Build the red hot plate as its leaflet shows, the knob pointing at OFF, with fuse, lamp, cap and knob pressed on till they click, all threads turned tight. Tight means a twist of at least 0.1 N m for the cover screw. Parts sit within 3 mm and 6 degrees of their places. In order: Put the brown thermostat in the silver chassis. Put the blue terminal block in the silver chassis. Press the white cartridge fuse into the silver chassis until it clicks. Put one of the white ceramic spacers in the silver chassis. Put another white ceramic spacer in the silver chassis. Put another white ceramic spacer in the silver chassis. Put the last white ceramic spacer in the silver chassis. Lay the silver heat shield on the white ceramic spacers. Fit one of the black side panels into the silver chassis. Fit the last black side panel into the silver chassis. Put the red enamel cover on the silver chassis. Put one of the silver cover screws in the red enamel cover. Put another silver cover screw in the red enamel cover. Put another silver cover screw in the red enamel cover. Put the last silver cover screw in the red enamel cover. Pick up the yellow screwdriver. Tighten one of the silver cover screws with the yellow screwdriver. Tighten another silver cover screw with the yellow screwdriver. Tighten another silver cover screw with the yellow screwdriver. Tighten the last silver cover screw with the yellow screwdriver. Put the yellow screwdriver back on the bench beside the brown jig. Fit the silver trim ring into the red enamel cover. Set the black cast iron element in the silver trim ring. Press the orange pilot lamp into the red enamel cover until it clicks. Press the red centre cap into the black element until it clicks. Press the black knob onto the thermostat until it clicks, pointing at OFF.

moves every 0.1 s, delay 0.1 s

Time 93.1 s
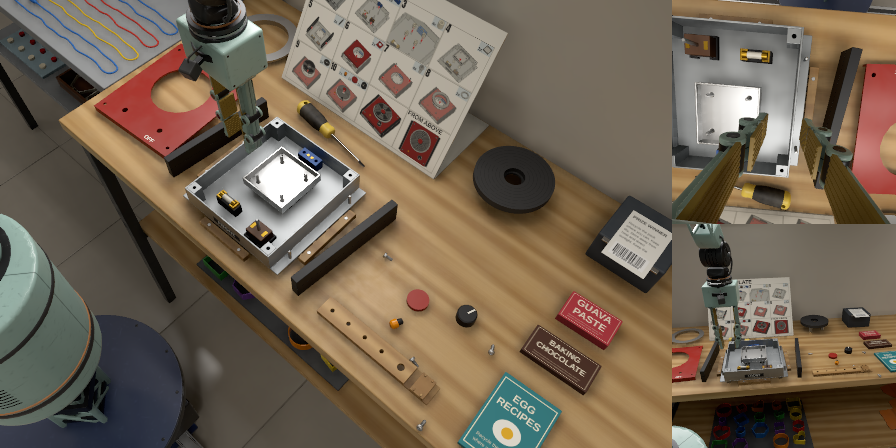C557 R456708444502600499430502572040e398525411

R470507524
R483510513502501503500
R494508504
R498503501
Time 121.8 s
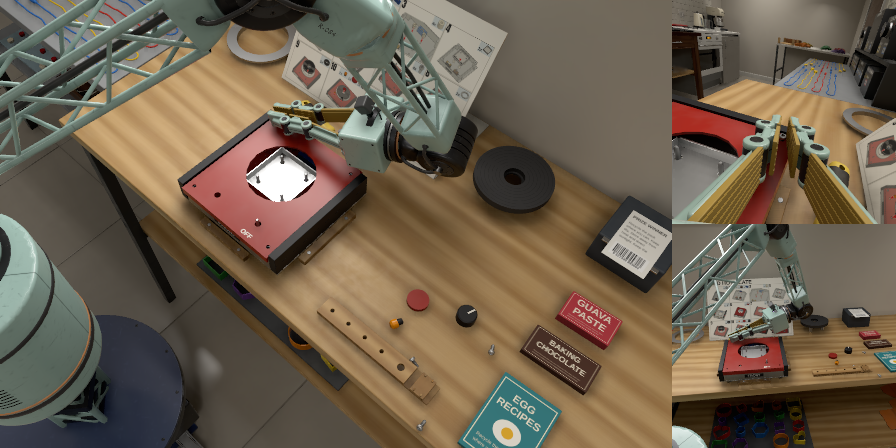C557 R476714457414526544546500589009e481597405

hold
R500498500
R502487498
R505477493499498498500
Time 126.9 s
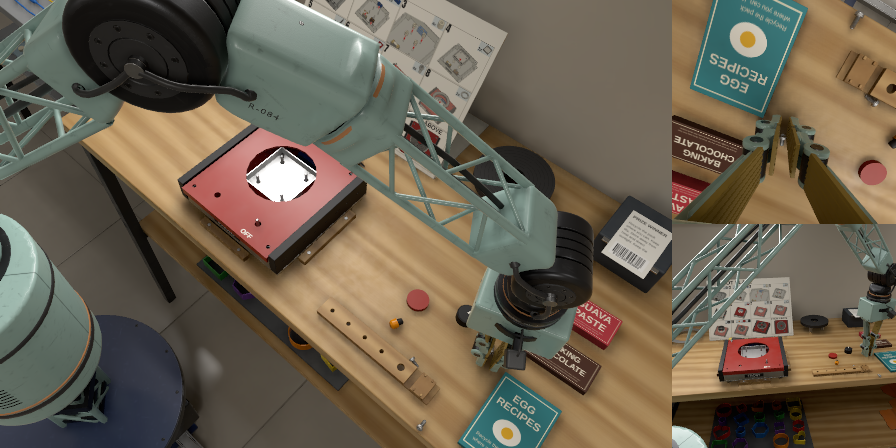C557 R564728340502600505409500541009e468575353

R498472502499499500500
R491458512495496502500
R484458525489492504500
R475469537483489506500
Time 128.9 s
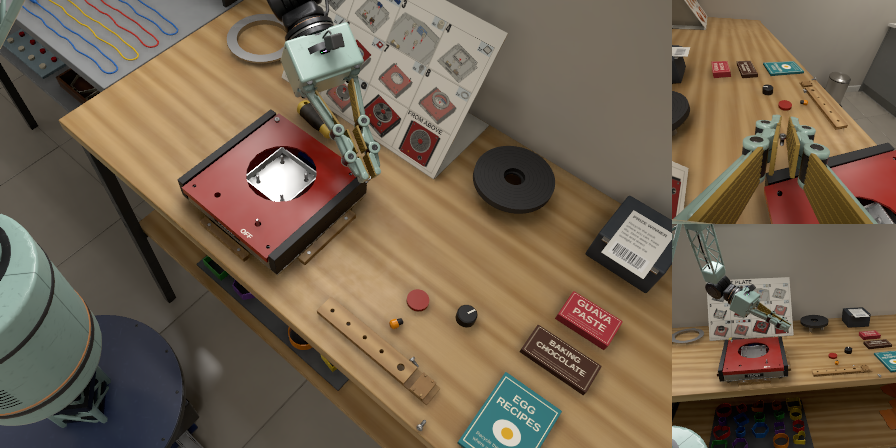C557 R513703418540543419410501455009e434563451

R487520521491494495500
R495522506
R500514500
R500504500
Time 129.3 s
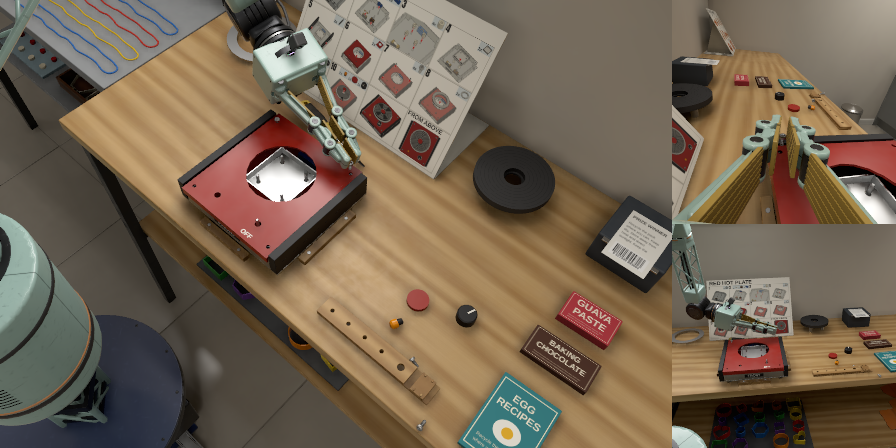C557 R507709429552527419416500446009e434576468

hold
hold
R500503499499500500500
R500506499
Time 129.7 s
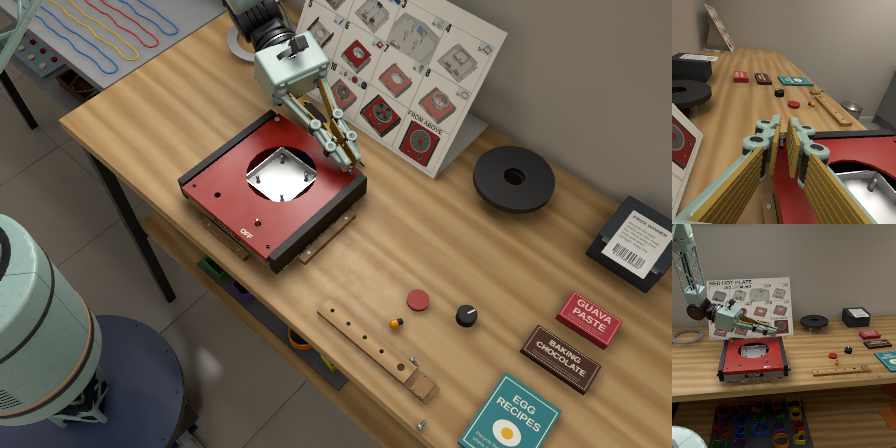C557 R507710429551528419416500446009e434576468

R500507500
R500506500
R500506500
R500506500
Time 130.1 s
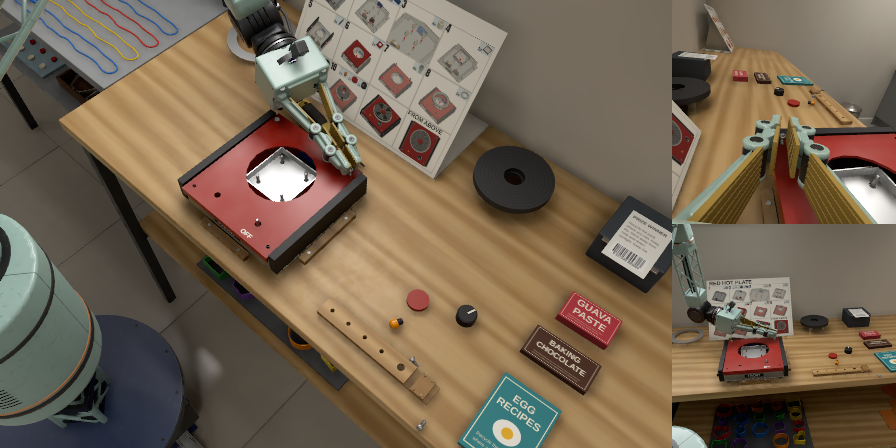C557 R507713428551527419415500447009e435579469

R500504500
hold
R500501500
hold
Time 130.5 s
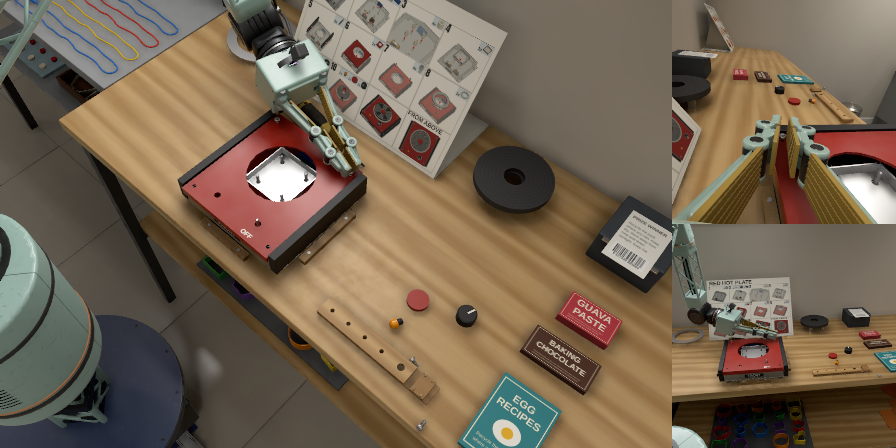C557 R507714428552527419416500446009e436580470

R500501500500500500511
hold
hold
hold
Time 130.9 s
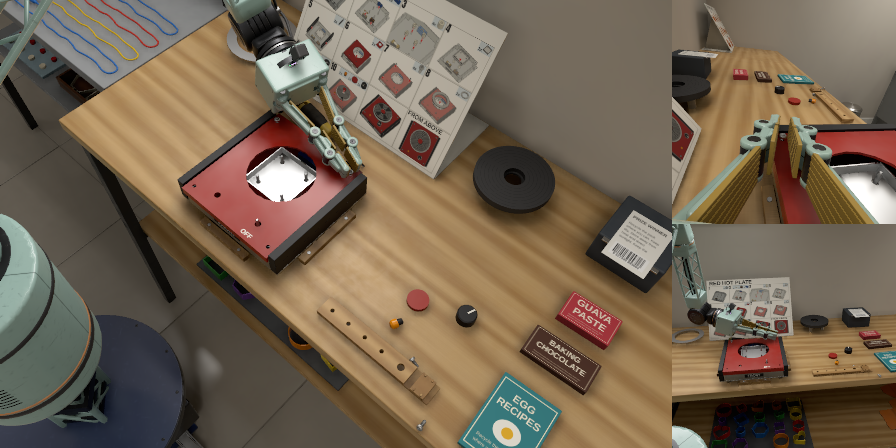C557 R507715429552527419416500446019e436580470

R500498500
R501487497501500501500
R502476491503502502500
R506478471509509504500
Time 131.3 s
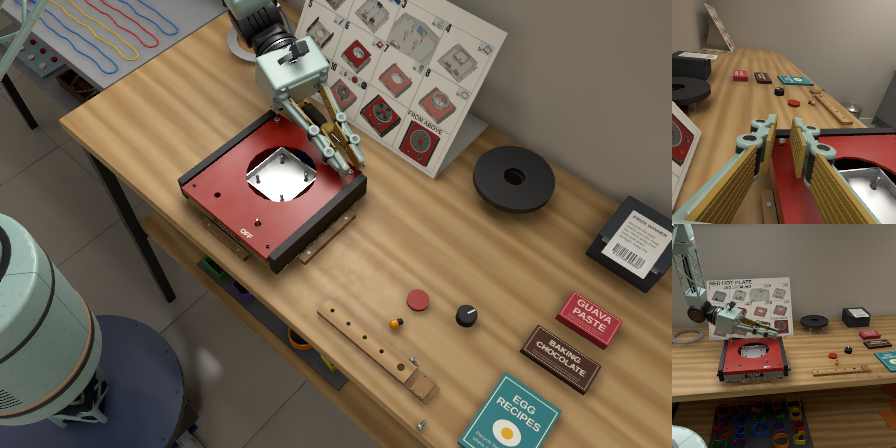C557 R507711428551528419415500447020e435578469

R510488451514515507500
R512495442517518508500
R511498446517517507500
R511500449517516506500
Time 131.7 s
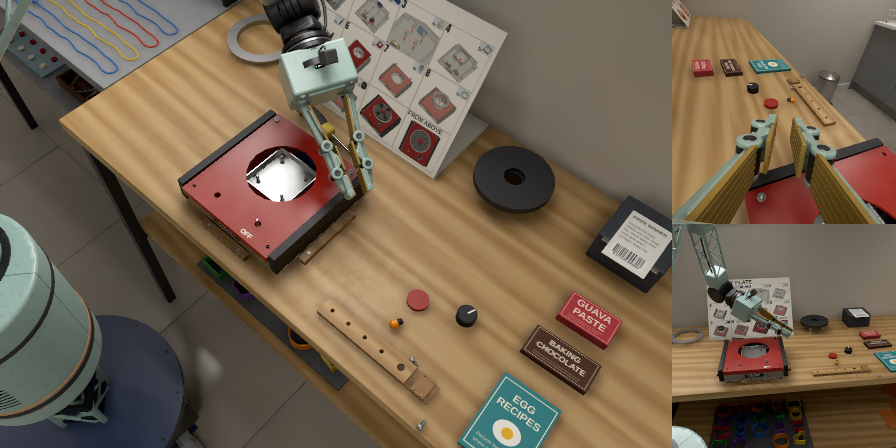C557 R511706407530549418406501466020e438563447

R511501450517515505500
R511500450517515503500
R511500451517515502500
R510500452516515501500
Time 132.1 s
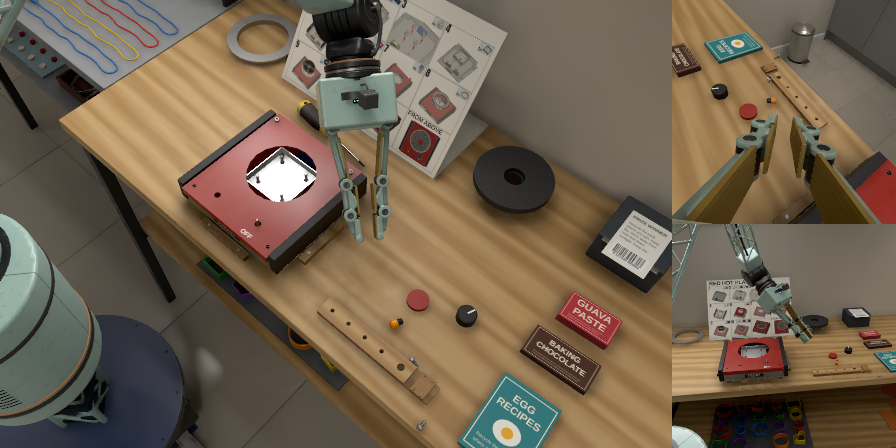C557 R515707388510567426401500487020e443555422

R510500452516514500500
R510500453516514499500
R510499452516514498500
R511500452516514497500
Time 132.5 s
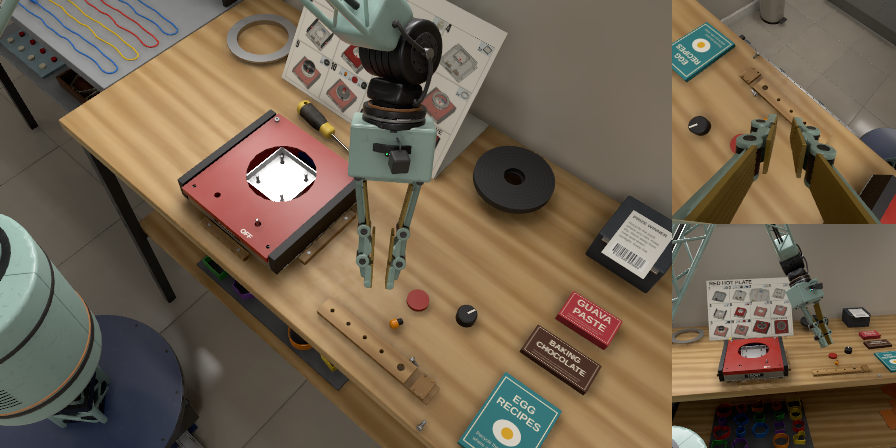C557 R520707364493585447401500513020e445550398

R510500452515514496500
R511500453515514495500
R511500452515515494500
R511500450515515493500
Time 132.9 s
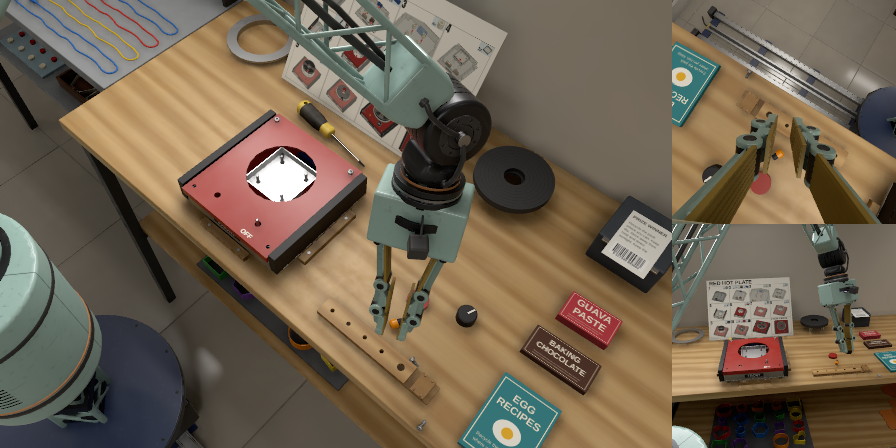C557 R523707346489594467405500532020e445549375

R511501450515515492500
R512503449515515491500
R512506448515515490500
R509518458511513491500
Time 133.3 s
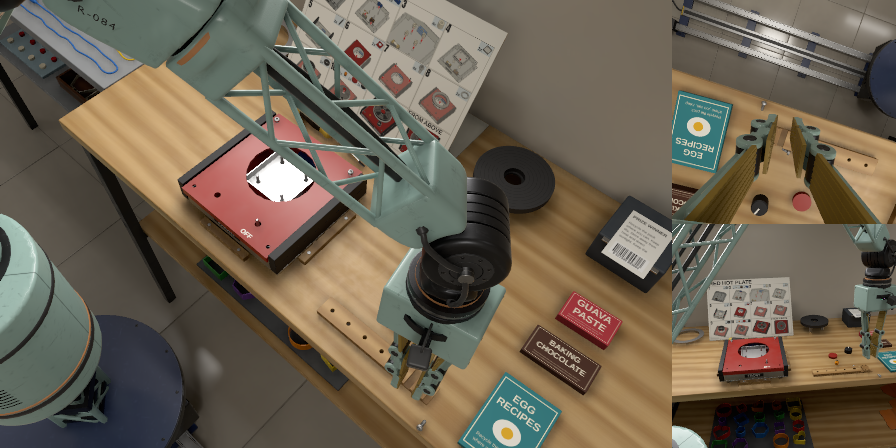C557 R529707321495600494417499555020e444550352

R506531473507509493500
R503533488503504496500
R500527496
R499515501
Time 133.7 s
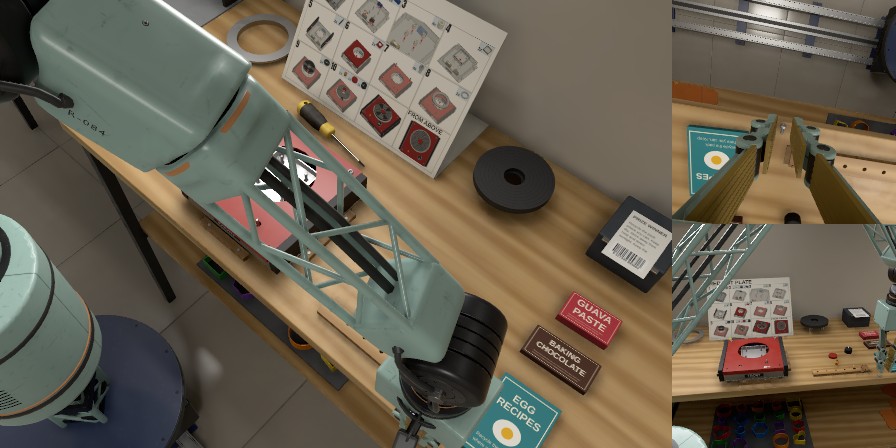C557 R531719310503600505424499565020e446556337

R499506502
hold
hold
hold
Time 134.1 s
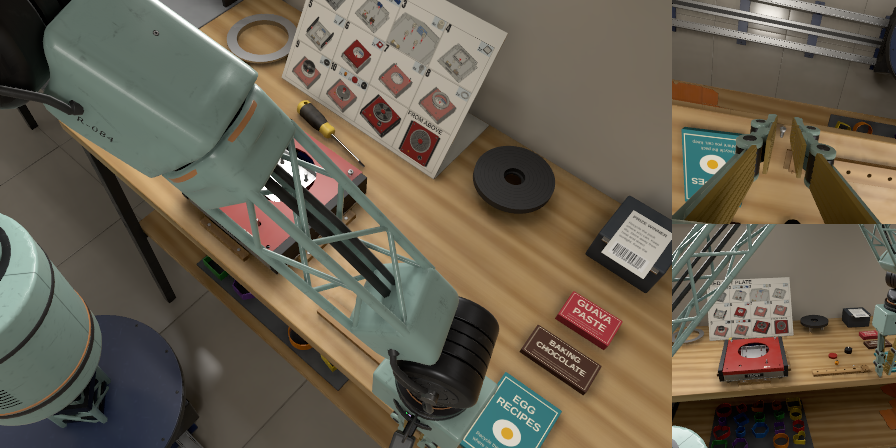C557 R531722310503600504423500564021e447557337

hold
R500509500500501500500
R499517499500502500500
R500518499
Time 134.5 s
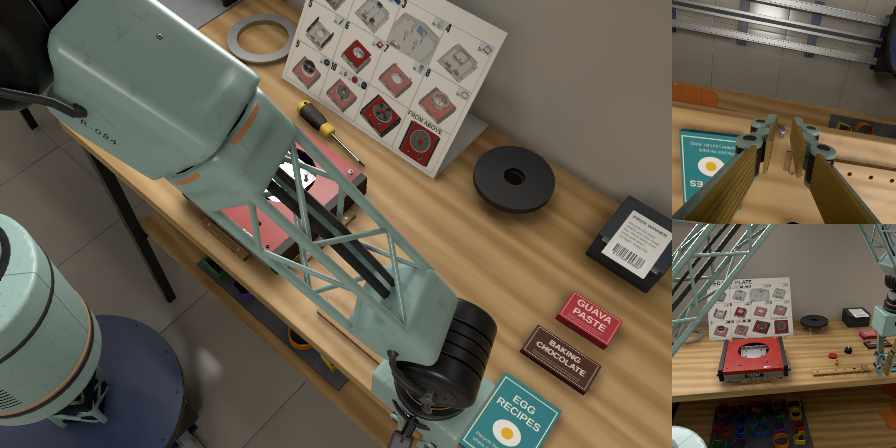C557 R531724310503600504424500565020e448557337

R500511500
R500505501
hold
hold
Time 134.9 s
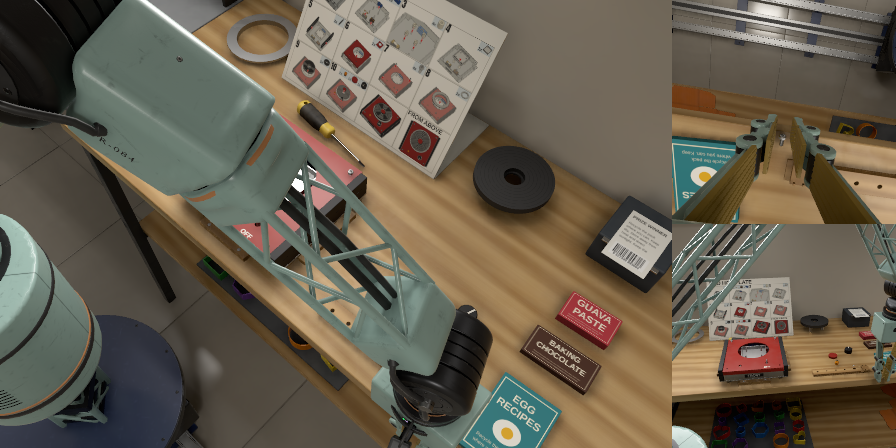C557 R531728310503600504425500566020e450560336

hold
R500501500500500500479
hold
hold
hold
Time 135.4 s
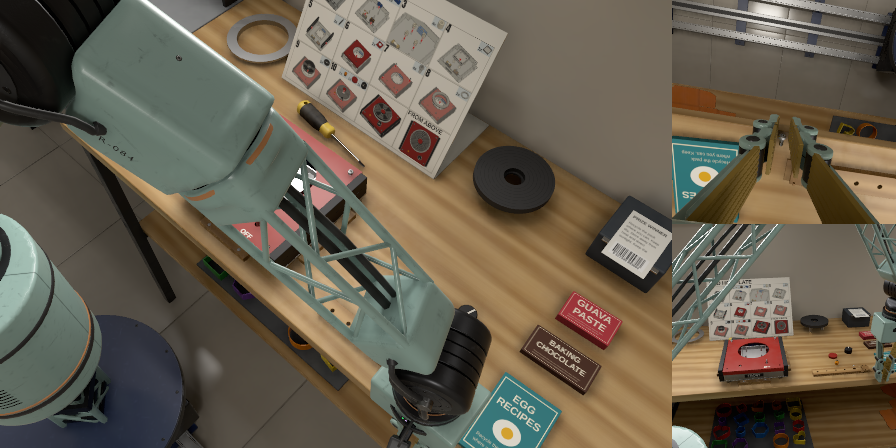C557 R531728310503600504425500566015e450560336

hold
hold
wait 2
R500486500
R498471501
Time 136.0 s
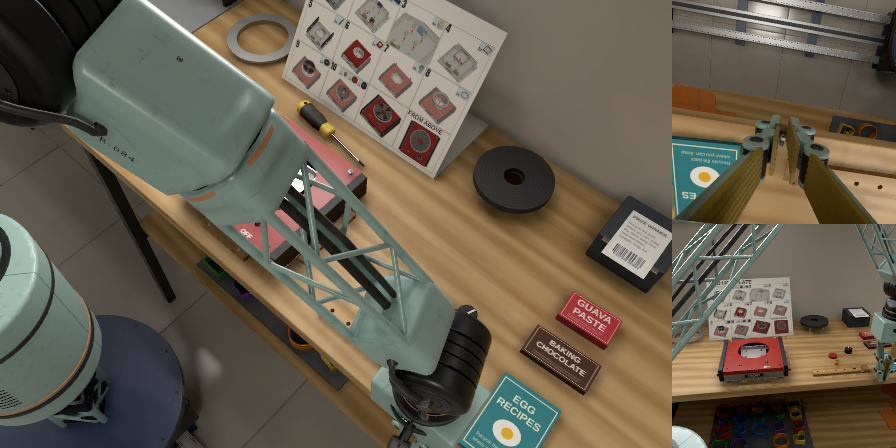C557 R531729310503600504425500566009e450560336

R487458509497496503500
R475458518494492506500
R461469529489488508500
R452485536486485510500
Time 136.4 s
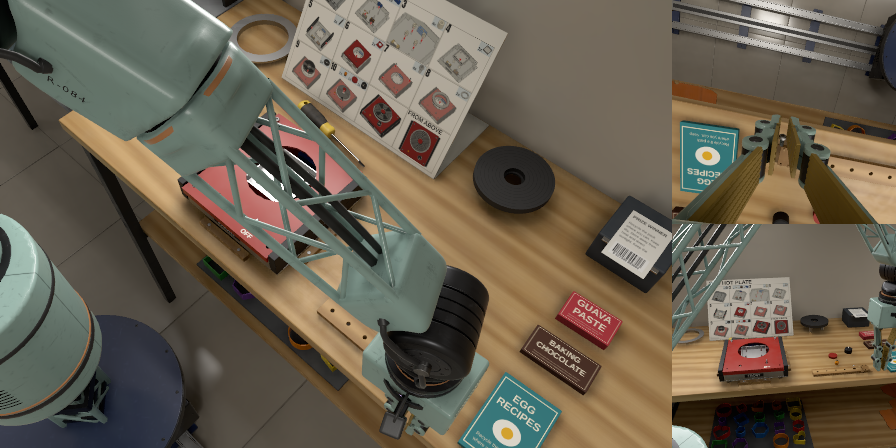C557 R525713314501600500421501561011e441550342

R447495541483484511500
R446496540483484511500
R450496539484485510500
R453496537485486509500
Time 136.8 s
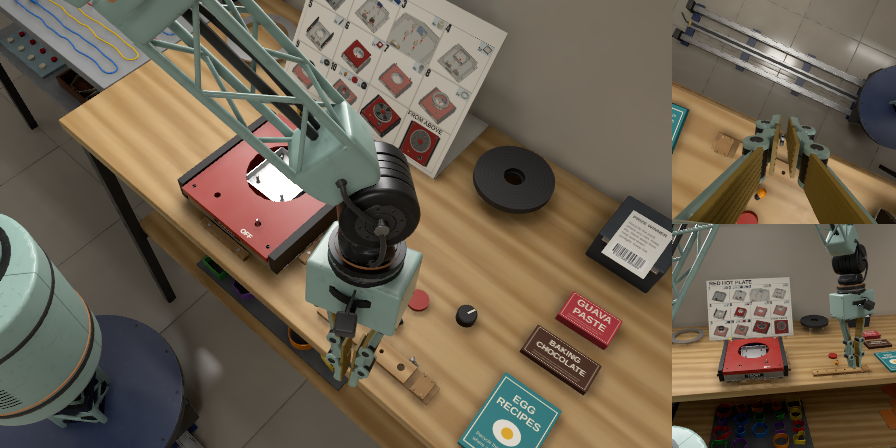C557 R507709329494598480410503543009e431539363

R457497536485487508500
R461497534486487506500
R465498534487488505500
R467498533488489504500
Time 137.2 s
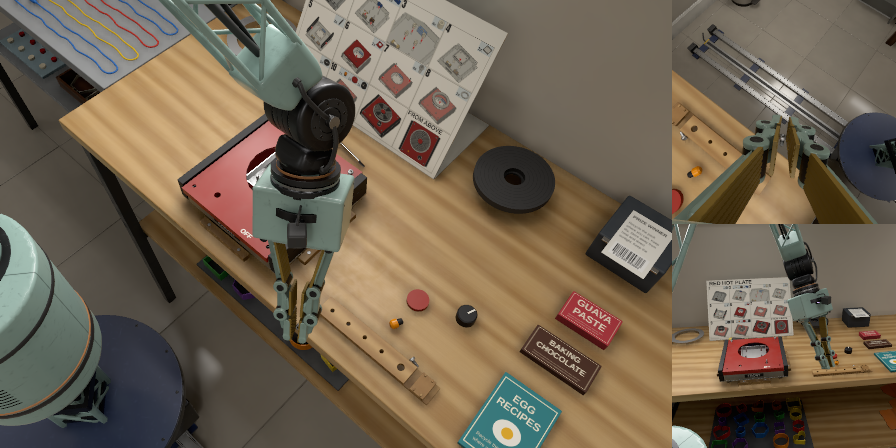C557 R485707347493588454402502520009e425534382

R470498533489490503500
R471498532489491503500
R473498532490491502500
R475498531490491501500
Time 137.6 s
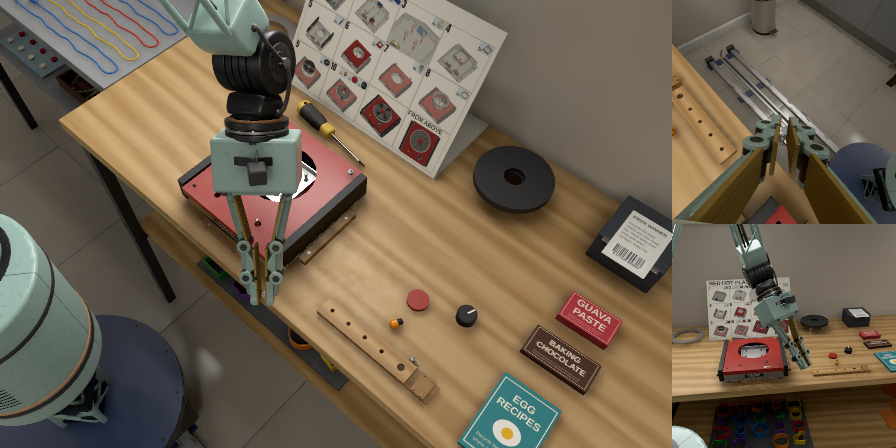C557 R474706359499580440400502504009e421534399

R476498531490492501500
R478499532490492501500
R479499531491492500500
R479498531491492500500
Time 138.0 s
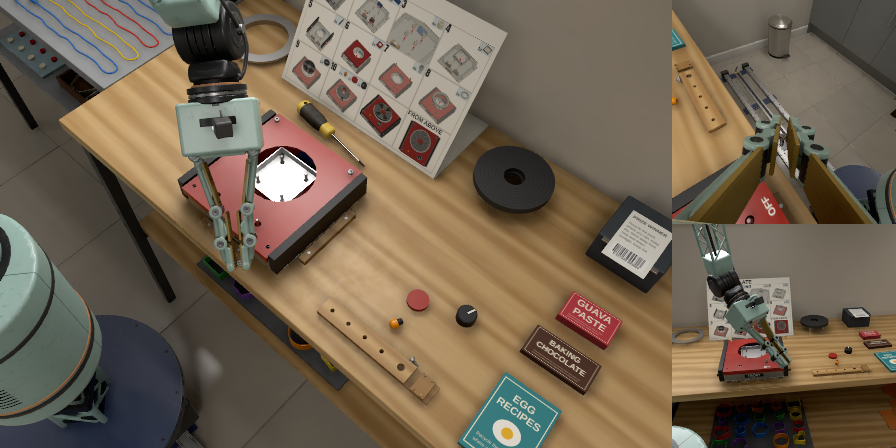C557 R463705373509569428401502489009e418536418

R479498532491492500500
R480499533490492499500
R481499532490492498500
R481499533491492498500
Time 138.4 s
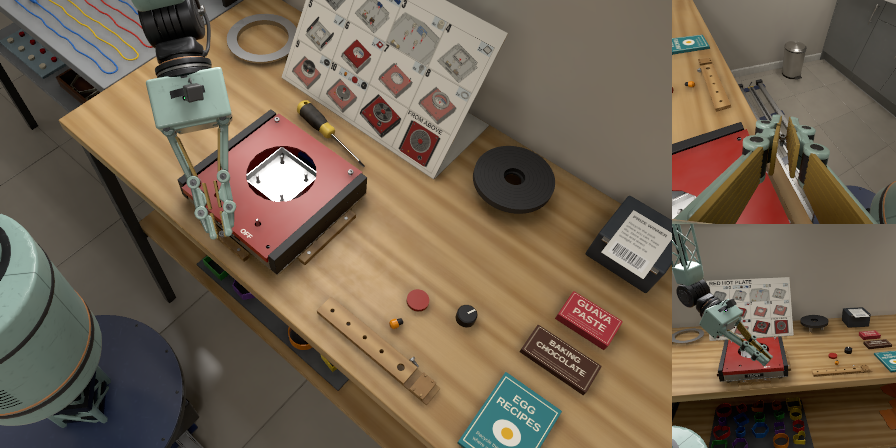C557 R453703389522557421403501474009e413541438

R481498533491492498500
R480498534491492498500
R480498535491492497500
R480501535490491496500
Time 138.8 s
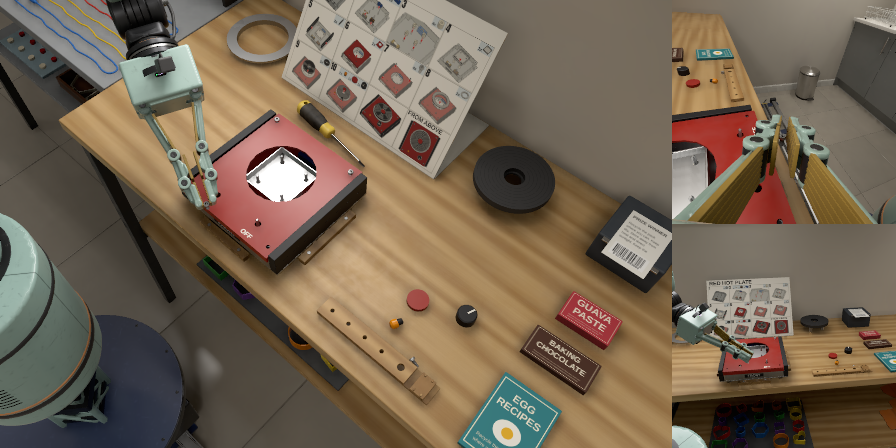C557 R445702404536544418408501460009e404548459

R479506536490491495500
R480512535490491495500
R487518523494495497500
R495522509
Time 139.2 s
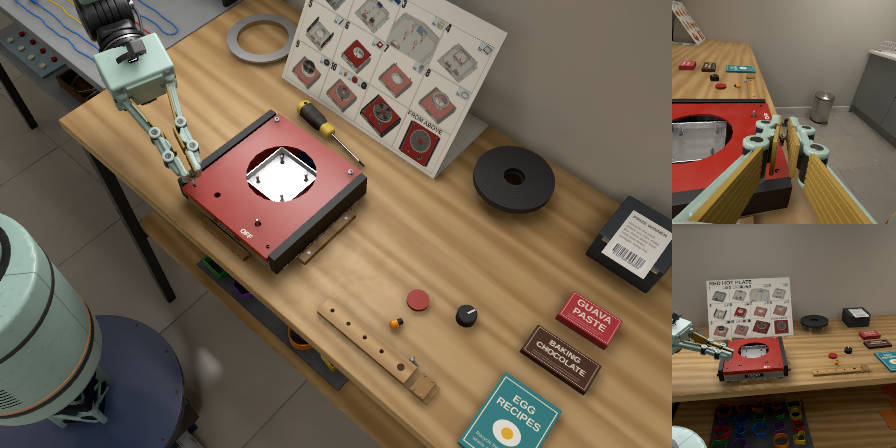C557 R436704419551529419415501447009e392562484

R500515500
R500505500501500501500
R500500500
hold
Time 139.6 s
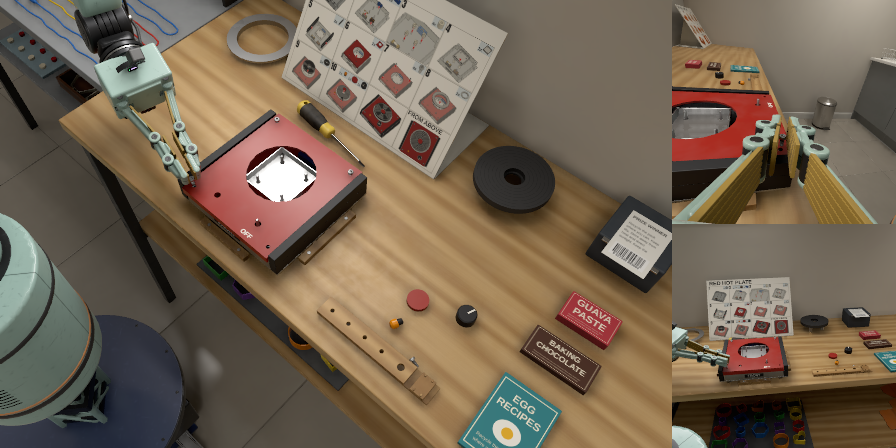C557 R435710422551526418415500447009e392570491

R500501500
R500503500
R500506500501500501500
R500507501
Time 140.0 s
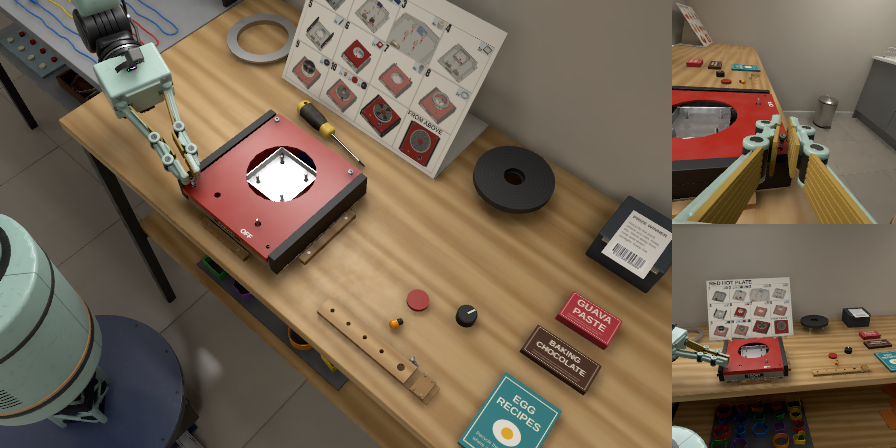C557 R435711422552527419416500446009e392570491

R500507500
R500507500
R500506500
hold
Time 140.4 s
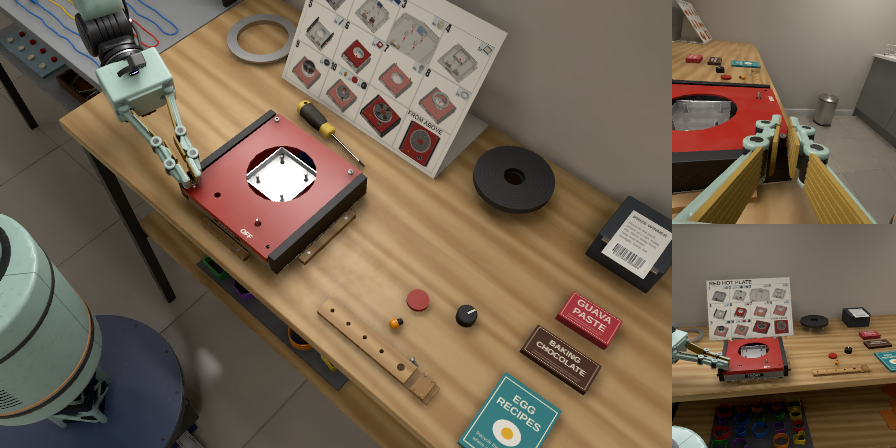C557 R435714422552528419416500446009e393572493

R500501500
hold
hold
R500501500500500500510
hold
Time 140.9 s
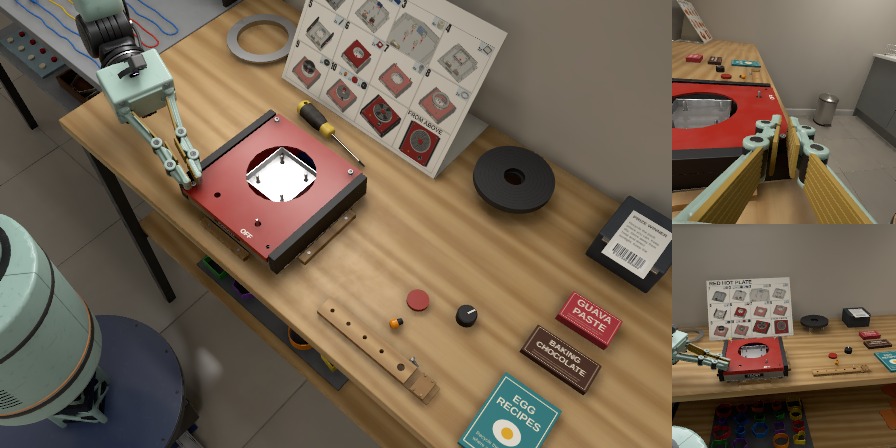C557 R435714422552528419416500446009e393573493

hold
hold
R500495500
R500487500
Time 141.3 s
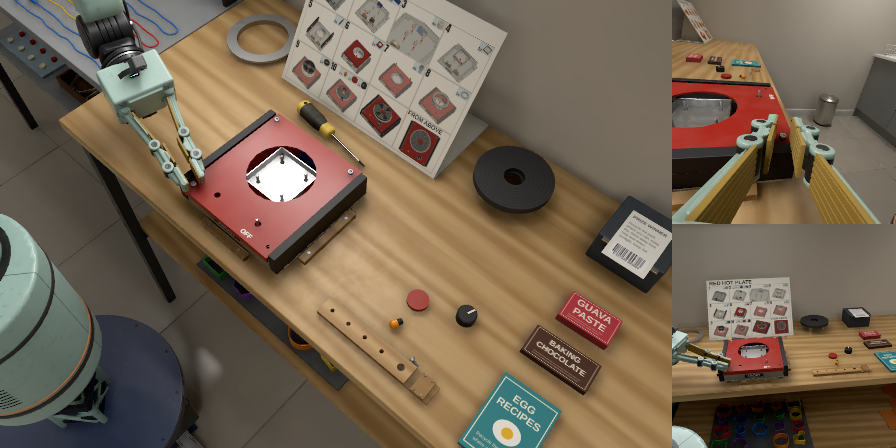C557 R435715422552528419416500446019e393573494

R500486500
R500492500
hold
hold
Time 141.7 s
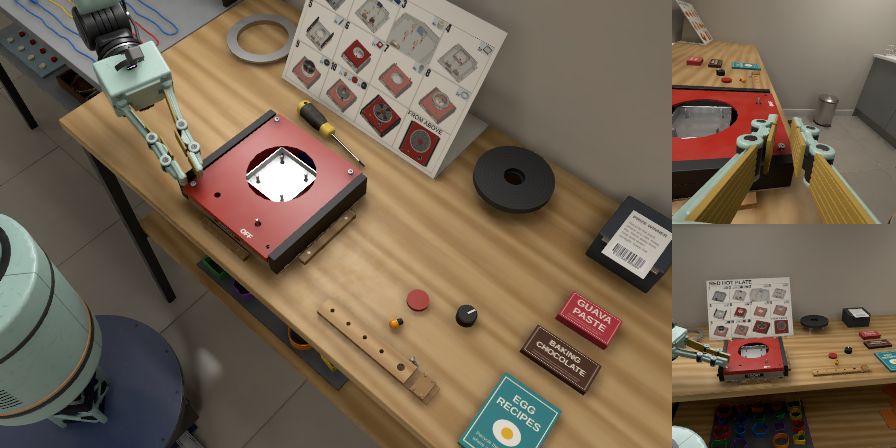C557 R435710422552529419416500446019e391568490

hold
R503488498501501500508
R507478494502503501500
R516482486505506503500
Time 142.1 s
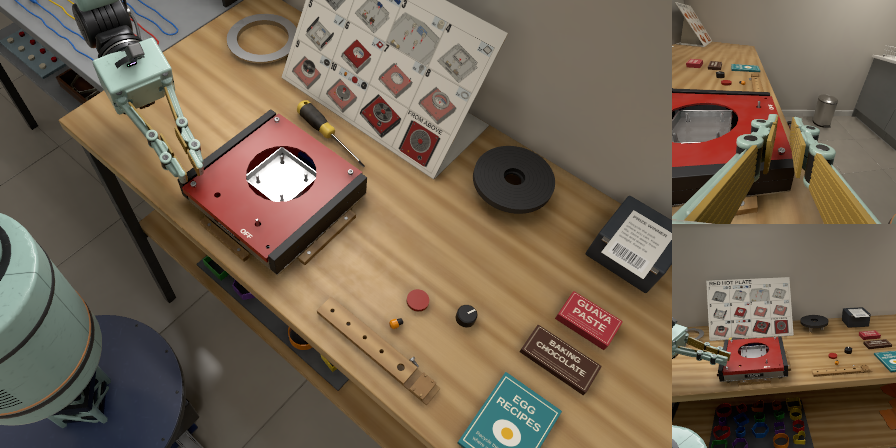C557 R436708422551528419416500446019e391566488

R526493481508509505500
R530497476509511505500
R529498475509511504500
R529500477510510503500
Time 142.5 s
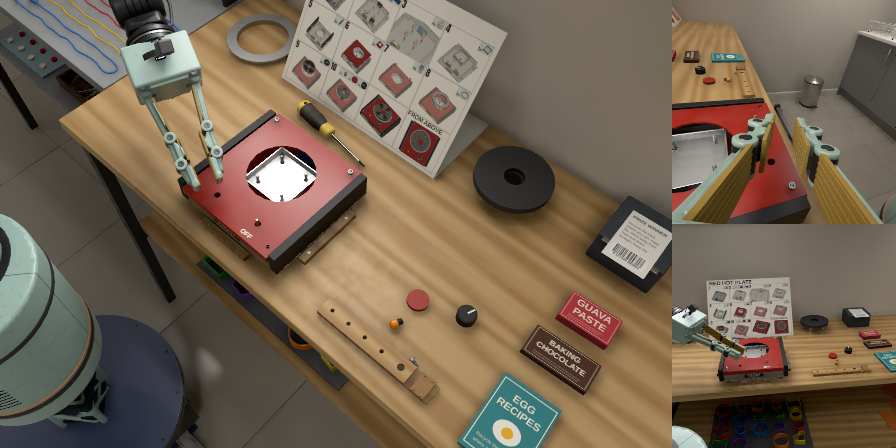C557 R445703414538540417409500458027e402553467

R530500476510510503500
R529500476511510503500
R531501477511510502500
R530500476511510501500
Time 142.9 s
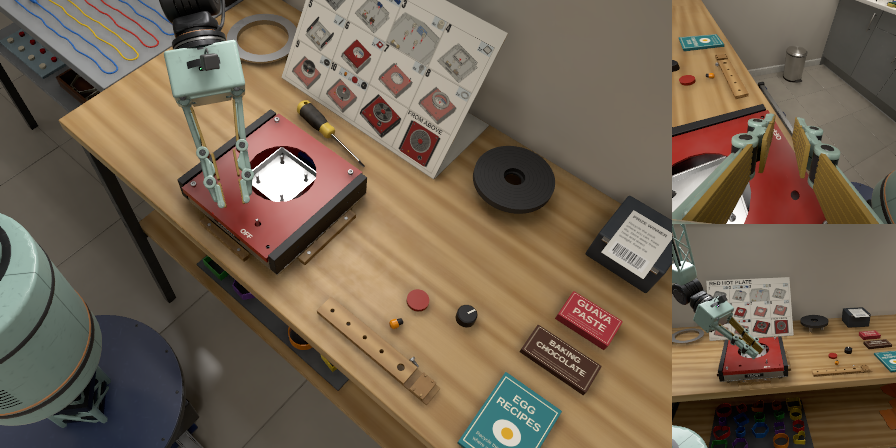C557 R458703403520555419403499475027e413545445

R531501476511509501500
R531500475512510500500
R532500475512511500500
R533500474512511500500
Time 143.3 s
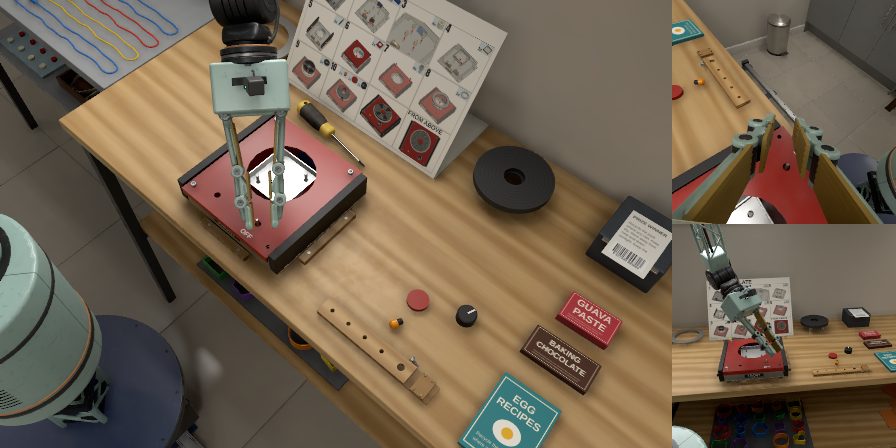C557 R473703391503570429400499495027e421540425

R535501473512511498500
R536500472513512497500
R537500472513512497500
R538500471513512496500
